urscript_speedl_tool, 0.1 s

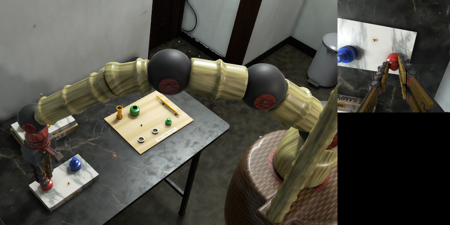R -292 1073 719, -1 100 -1, -53 -1 -85, 22. Base. Camera 1899, 8 71 70, 99 -11 0

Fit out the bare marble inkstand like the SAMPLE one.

speedl(in_tool([0.000, 0.000, 0.000, 0.00, 0.00, 0.00]), a=5)
rq_move(181)
set_base([0.000, 0.000, 0.00])
